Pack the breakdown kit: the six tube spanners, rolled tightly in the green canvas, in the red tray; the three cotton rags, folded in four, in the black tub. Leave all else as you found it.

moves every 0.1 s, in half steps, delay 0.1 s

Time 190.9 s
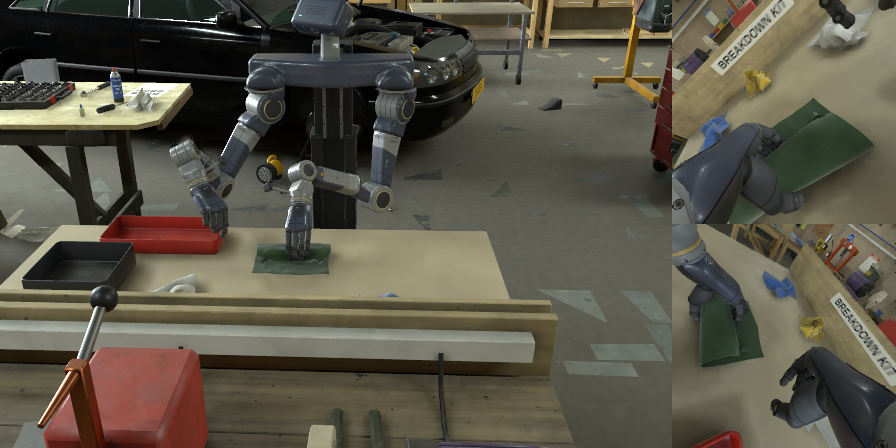C525 R415711673501600500566499425011t515528624i515565625m507543574r490540566l479540559e402705752 L468733684500600495509505599068t515495624i521412626m504411625r487411622l472409609e532718748

hold
hold
hold
hold
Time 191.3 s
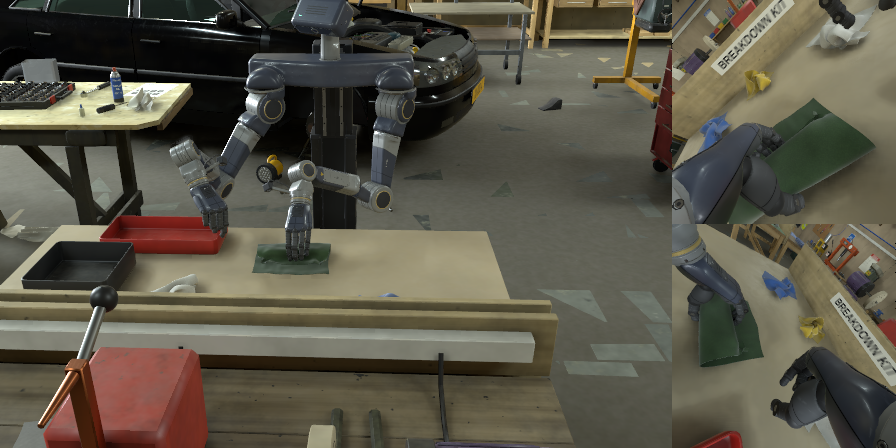C525 R415711673501600500566499425011t515528624i515565625m507543574r490540566l479540559e402705752 L468733684500600495509505599069t515496624i521411626m504411625r487411622l472409609e532718748

hold
hold
hold
hold
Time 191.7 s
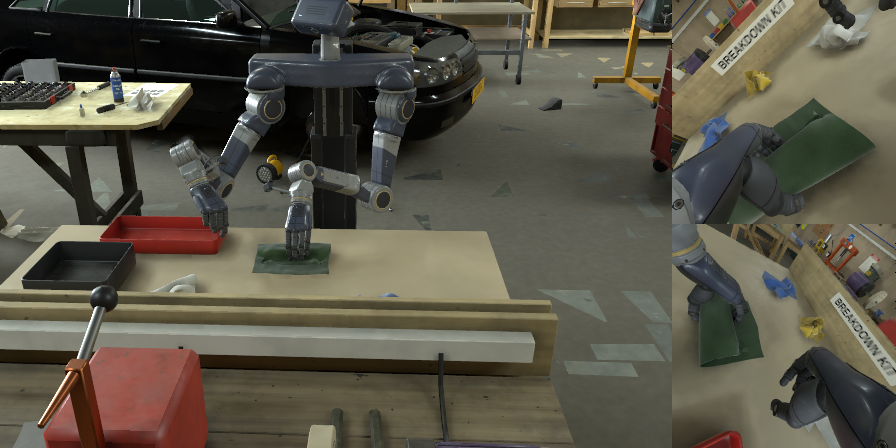C525 R415711673501600500566499425011t515528624i515565625m507543574r490540566l479540559e402705752 L468733684500600495509505599069t515496624i521411626m504411625r487411622l472409609e532718748

hold
hold
hold
hold
Lt500500501
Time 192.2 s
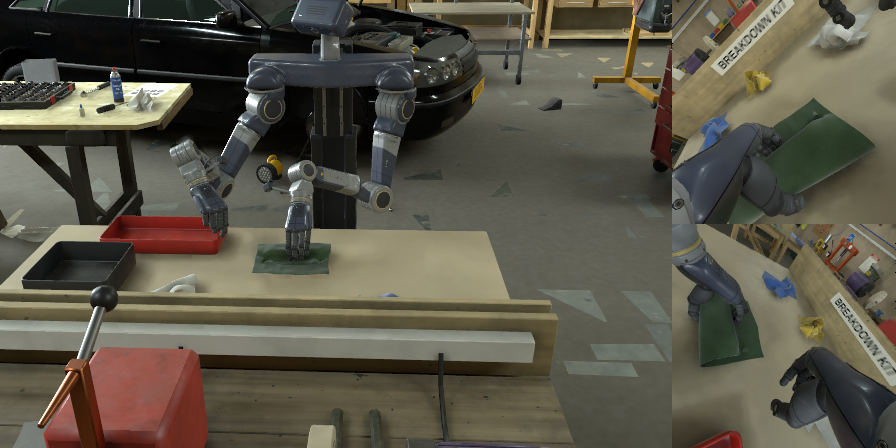C525 R415711673501600500566499425011t515528624i515565625m507543574r490540566l479540559e402705752 L468733684500600495509505599069t515496624i521411626m504411625r487411622l472409609e532718748

hold
hold
Lt500501500r500501500l500501500
Lt500495500i500503500m500502500r500505500l500505501
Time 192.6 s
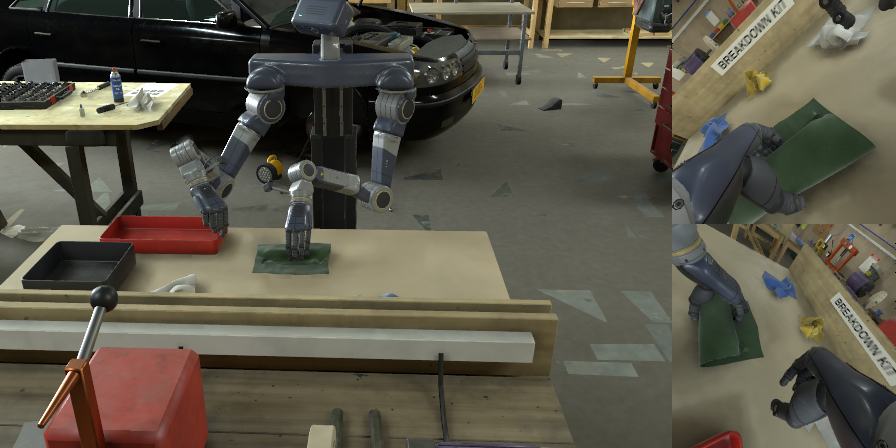C525 R415711673501600500566499425011t515528624i515565625m507543574r490540566l479540559e402705752 L468733684500600495509505599070t515497625i521411626m504411625r487411622l472409609e532718748

Lt500487500i500507500m500504500
Lt501479499i500510500m500506500
Li500509500m500506500r500504500l500503500
L502498504t501487498i500510499m500508500r500508500l500507500
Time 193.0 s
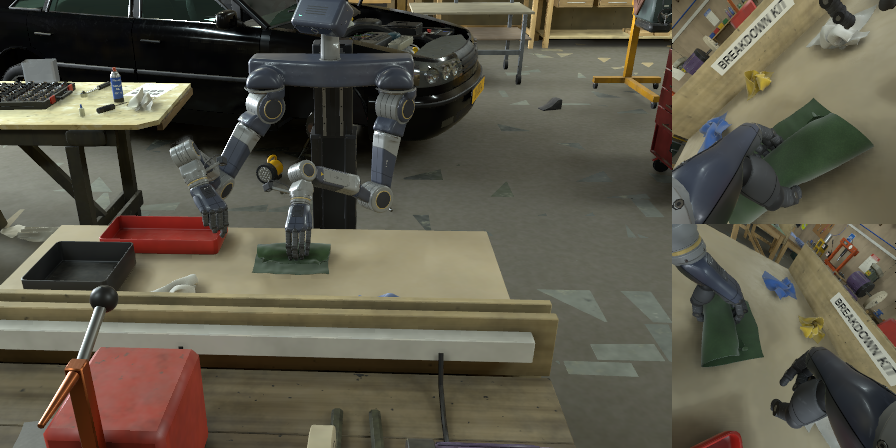C525 R415711673501600500566499425011t515528624i515565625m507543574r490540566l479540559e402705752 L468733684500600495509505599049t516482625i521418626m504416625r487416622l472414610e532718748

L502498507t500493498i500510499m500508499r500510500l500510500
L502500510t500497499i500508499m500507500r500509500l500509500
L502502510t500499500r500507500l500506500
L503500508t500499500i500504500l500504500
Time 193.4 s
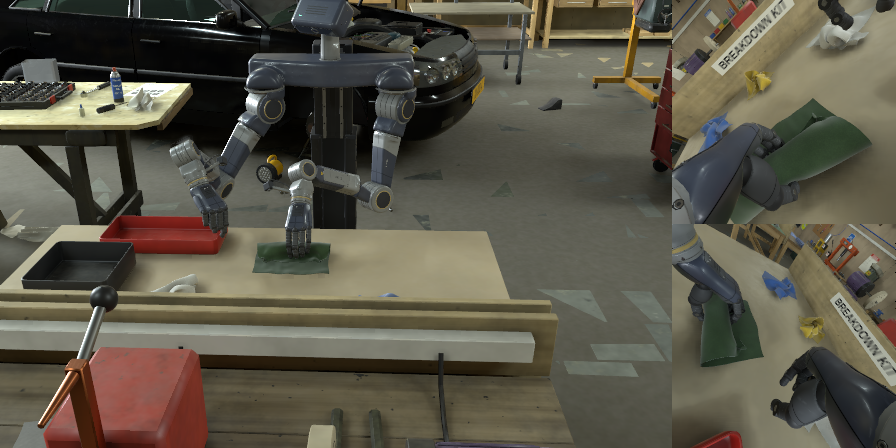C525 R415711673501600500566499425011t515528624i515565625m507543574r490540566l479540559e402705752 L468733685500600495509505599043t516481624i521423625m504423625r487426622l472426610e532718749

L503500508t500499500i500503500
L503500508499502501500r500503499
L502500507t499498500
L502500504500500500500t499498500i500502500
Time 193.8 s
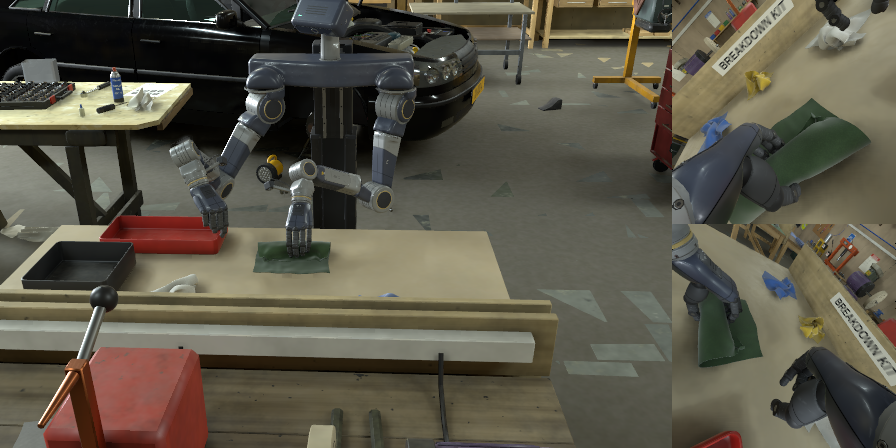C525 R415711673501600500566499425011t515528624i515565625m507543574r490540566l479540559e402705752 L468733686499600494510506599044t516484624i521424625m504424625r487429622l472428610e533718750

L502502504t499498500
Ll500501500
Lt500498500
Li500502500
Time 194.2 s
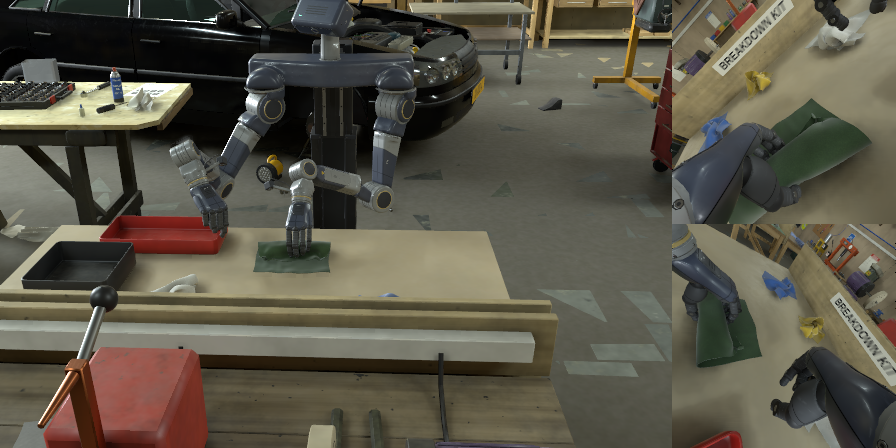C525 R415711673501600500566499425011t515528624i515565625m507543574r490540566l479540559e402705752 L468733686500600494510506599046t515485625i521424625m504424625r487429621l472428610e533718750

hold
hold
hold
hold
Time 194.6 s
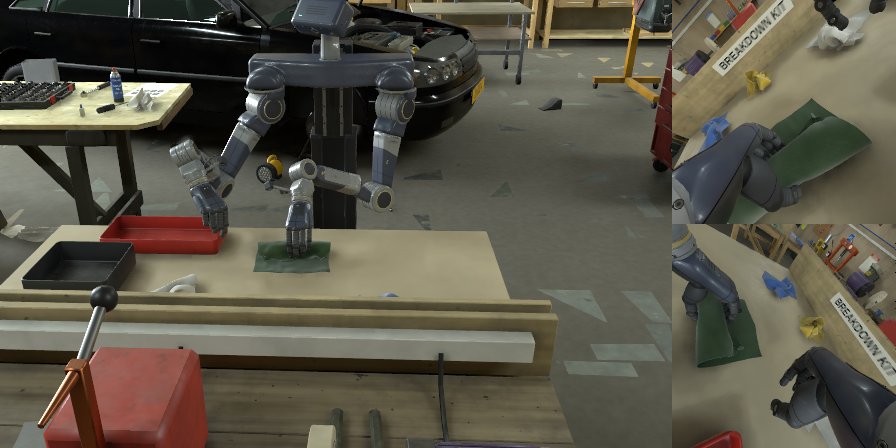C525 R415711673501600500566499425011t515528624i515565625m507543574r490540566l479540559e402705752 L468733686500600494510506599046t516485625i521423626m504424625r487429621l472428610e533718750

hold
hold
hold
L501500501
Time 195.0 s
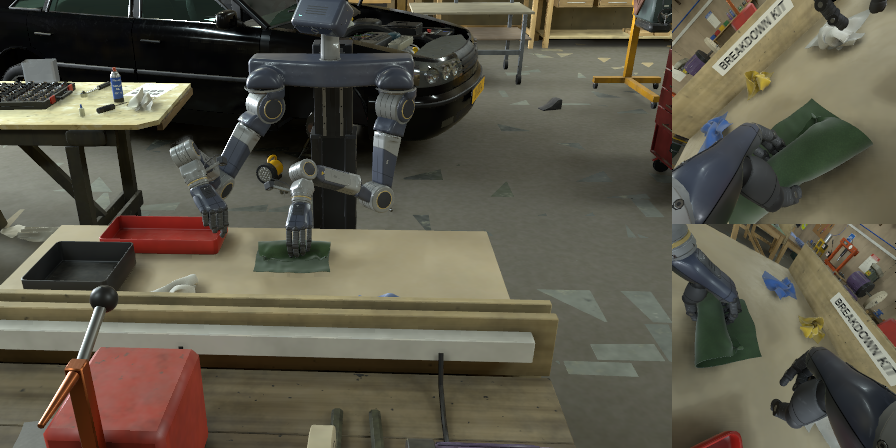C525 R415711673501600500566499425011t515528624i515565625m507543574r490540566l479540559e402705752 L468733686500600494510506599046t516486625i521423626m504424625r487429621l472428610e533718750

hold
hold
hold
hold
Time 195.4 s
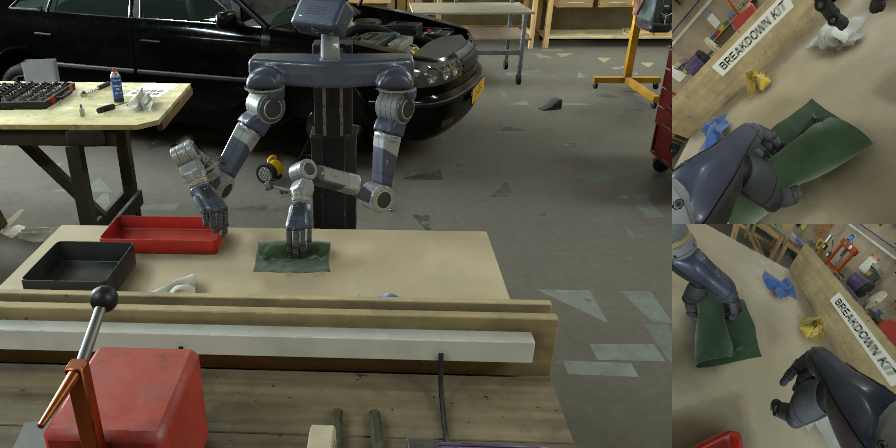C525 R415711673501600500566499425011t515528624i515565625m507543574r490540566l479540559e402705752 L468733686500600494510506599047t516486625i521423626m504424625r487429621l472428610e533718750

hold
hold
hold
hold
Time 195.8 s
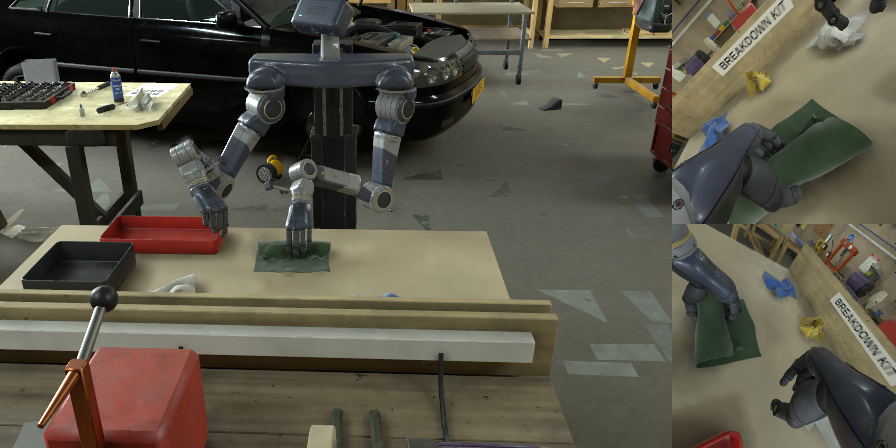C525 R415711673501600500566499425011t515528624i515565625m507543574r490540566l479540559e402705752 L468733686500600494510506599047t516486625i521423626m504424625r487429621l472428610e533718750

hold
hold
hold
hold
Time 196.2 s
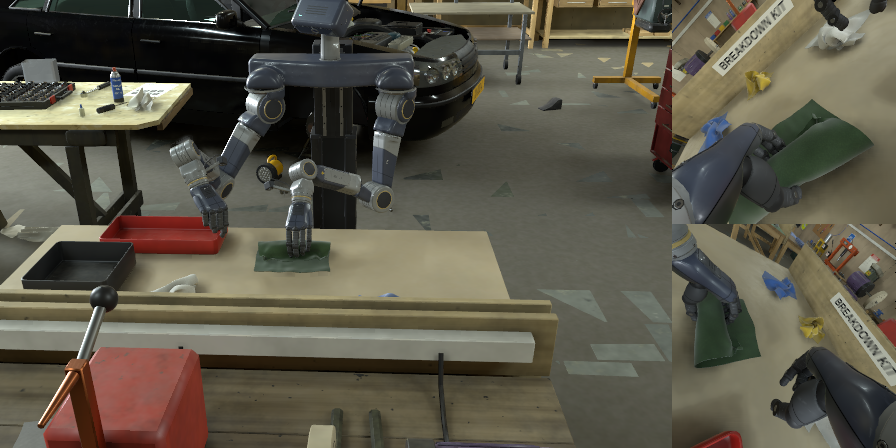C525 R415711673501600500566499425011t515528624i515565625m507543574r490540566l479540559e402705752 L468733686500600494510506599047t516486625i521423626m504424625r487429621l472428610e533718750

hold
hold
hold
hold
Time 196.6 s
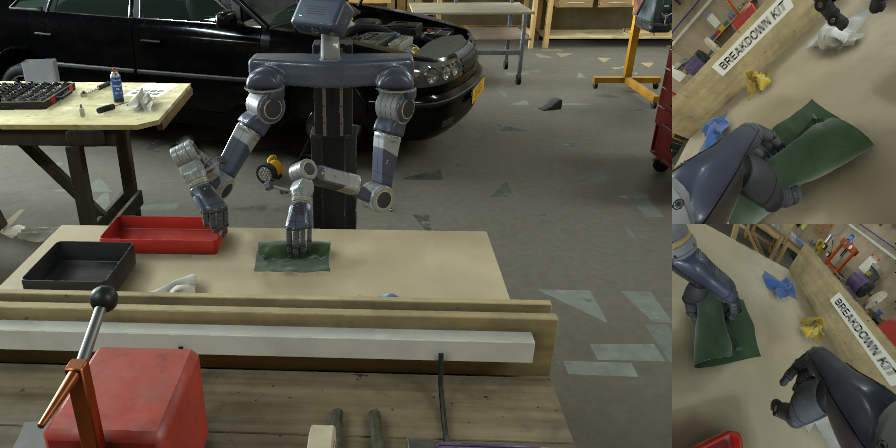C525 R415711673501600500566499425011t515528624i515565625m507543574r490540566l479540559e402705752 L468733686500600494510506599047t516486625i521423626m504424625r487429621l472428610e533718750

hold
hold
hold
hold
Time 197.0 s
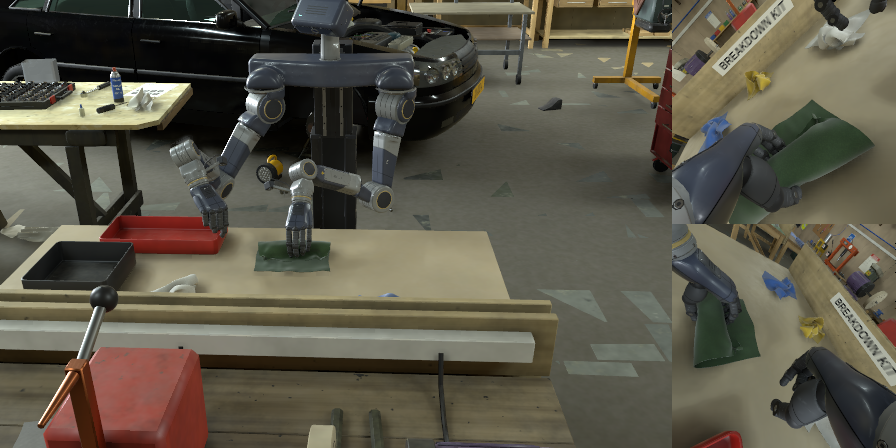C525 R415711673501600500566499425011t515528624i515565625m507543574r490540566l479540559e402705752 L468733686500600494510506599047t516486625i521423626m504424625r487429621l472428610e533718750

hold
hold
hold
hold
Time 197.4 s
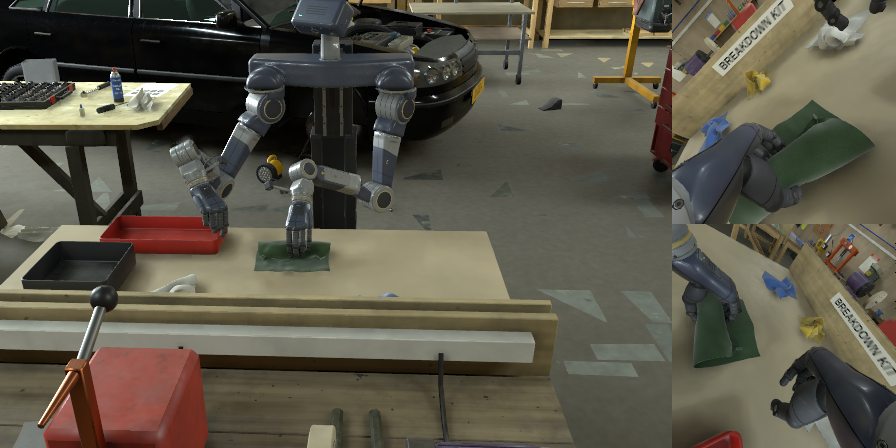C525 R415711673501600500566499425011t515528624i515565625m507543574r490540566l479540559e402705752 L468733686500600494510506599047t516486625i521423626m504424625r487429621l472428610e533718750

hold
hold
hold
hold
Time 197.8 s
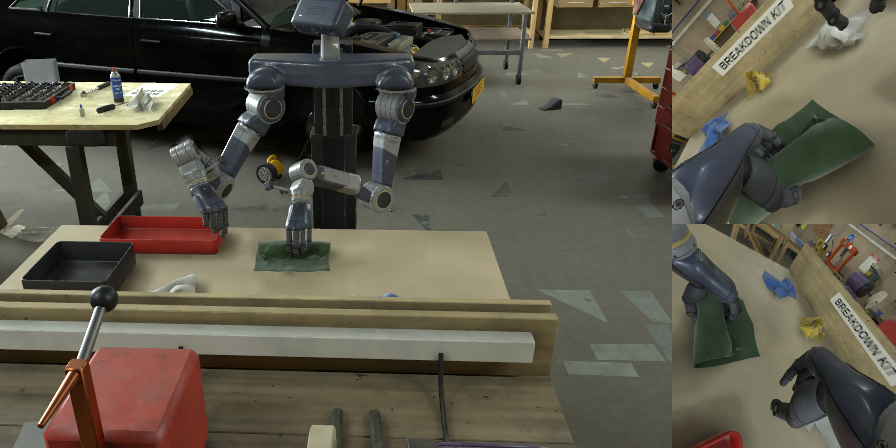C525 R415711673501600500566499425011t515528624i515565625m507543574r490540566l479540559e402705752 L468733686500600494510506599047t516486625i521423626m504424625r487429621l472428610e533718750

hold
hold
hold
hold
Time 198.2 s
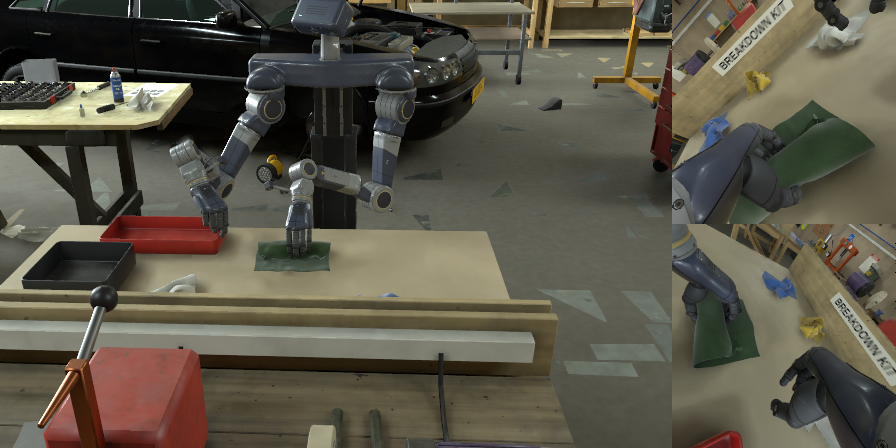C525 R415711673501600500566499425011t515528624i515565625m507543574r490540566l479540559e402705752 L468733686500600494510506599047t516486625i521423626m504424625r487429621l472428610e533718750

hold
hold
hold
hold
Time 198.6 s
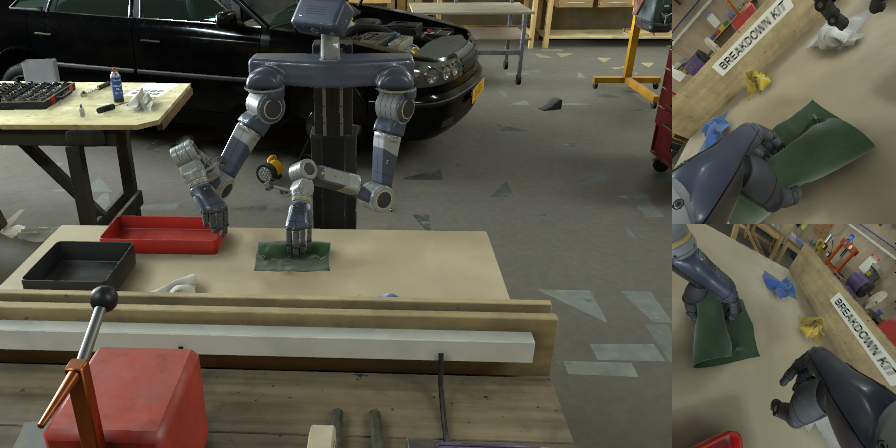C525 R415711673501600500566499425011t515528624i515565625m507543574r490540566l479540559e402705752 L468733686500600494510506599047t516486625i521423626m504424625r487429621l472428610e533718750

hold
hold
hold
hold
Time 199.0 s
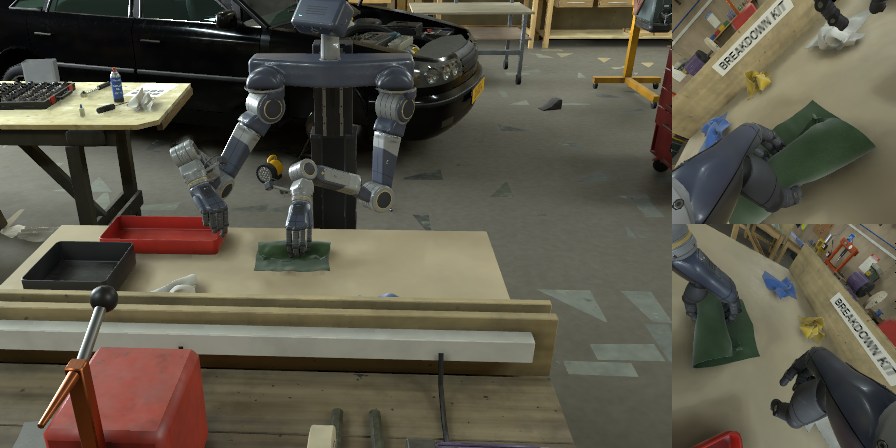C525 R415711673501600500566499425011t515528624i515565625m507543574r490540566l479540559e402705752 L468733686500600494510506599047t516487625i521423626m504424625r487429621l472428610e533718750

hold
hold
hold
hold
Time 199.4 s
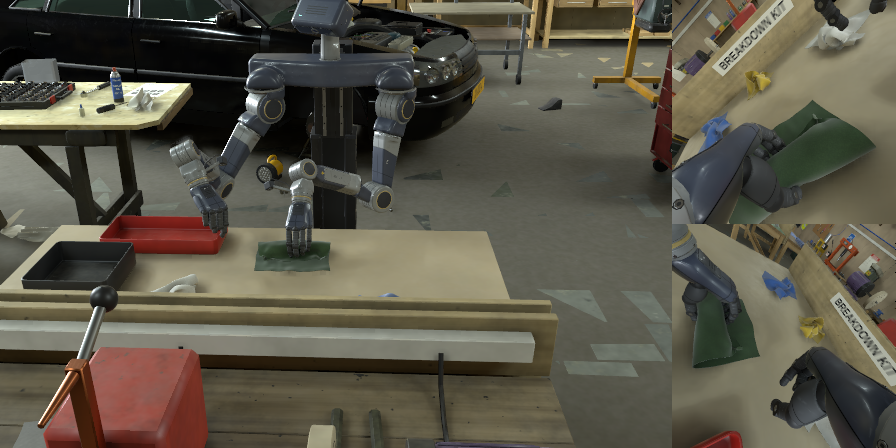C525 R415711673501600500566499425011t515528624i515565625m507543574r490540566l479540559e402705752 L468733686500600494510506599047t516486625i521423626m504424625r487429621l472428610e533718750

hold
hold
hold
hold
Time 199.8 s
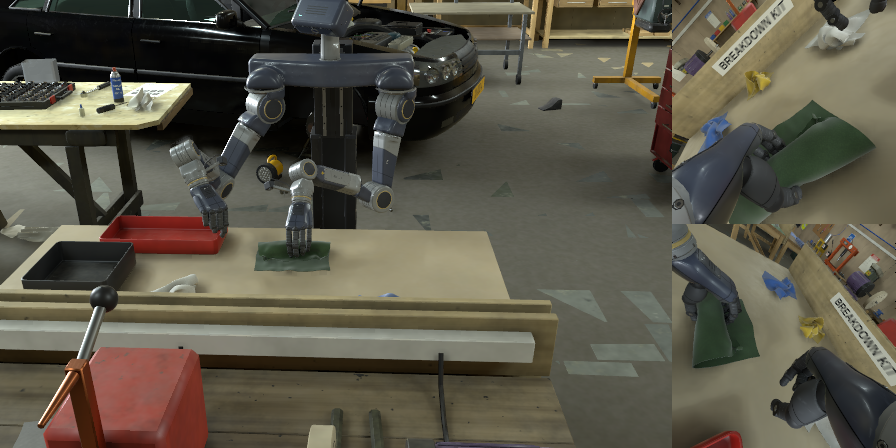C525 R415711673501600500566499425011t515528624i515565625m507543574r490540566l479540559e402705752 L468733686500600494510506599047t516487625i521423626m504424625r487429621l472428610e533718750

hold
hold
hold
hold
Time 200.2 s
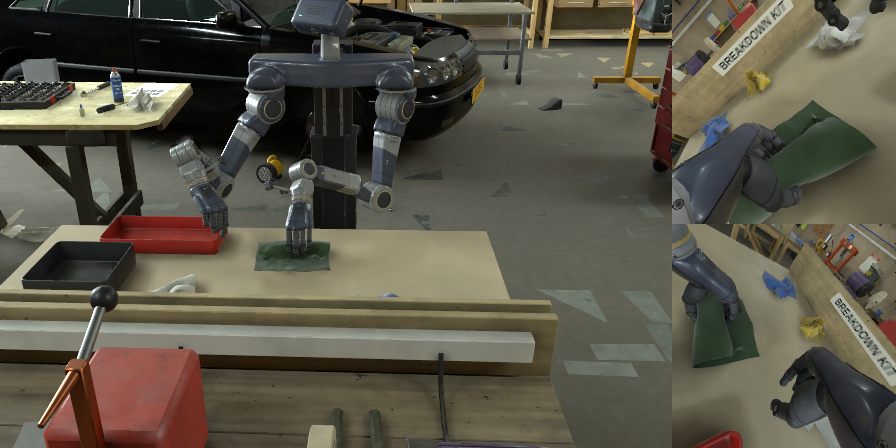C525 R415711673501600500566499425011t515528624i515565625m507543574r490540566l479540559e402705752 L468733686500600494510506599048t516487625i521423626m504424625r487429621l472428610e533718750

hold
hold
hold
hold
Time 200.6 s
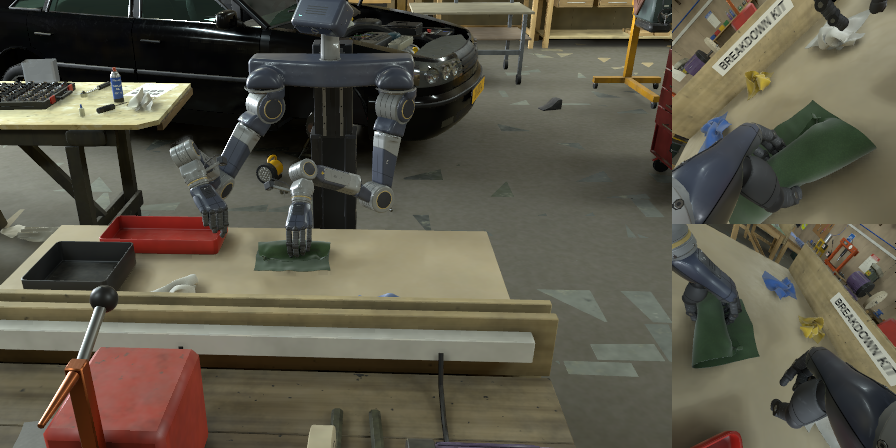C525 R415711673501600500566499425011t515528624i515565625m507543574r490540566l479540559e402705752 L468733686500600494510506599048t516487625i521423626m504424625r487429621l472428610e533718750

hold
hold
hold
hold
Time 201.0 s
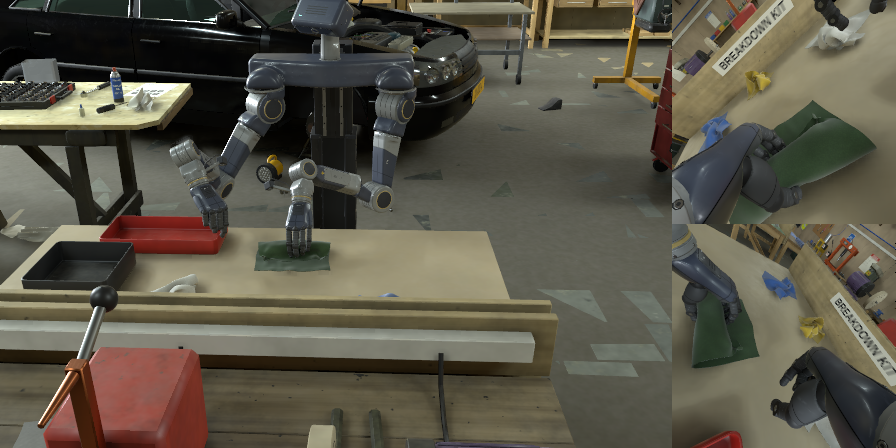C525 R415711673501600500566499425011t515528624i515565625m507543574r490540566l479540559e402705752 L468733686500600494510506599048t516487625i521423626m504424625r487429621l472428610e533718750

hold
hold
hold
hold
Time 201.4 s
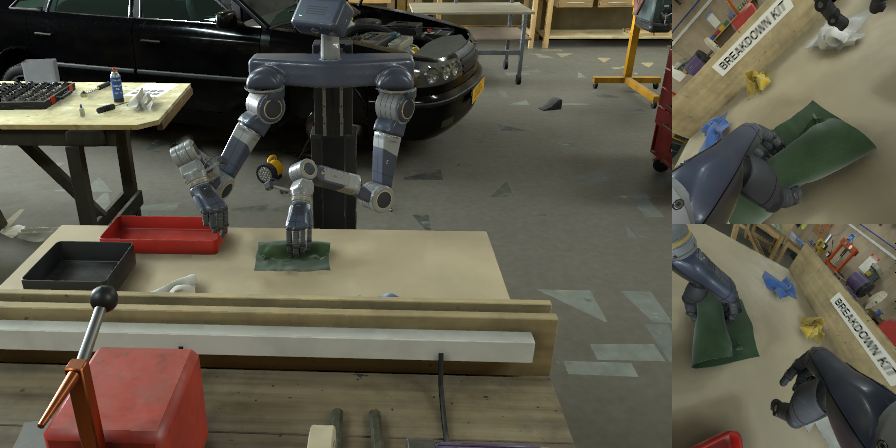C525 R415711673501600500566499425011t515528624i515565625m507543574r490540566l479540559e402705752 L468733686500600494510506599047t516487625i521423626m504424625r487429621l472428610e533718750

hold
hold
hold
hold
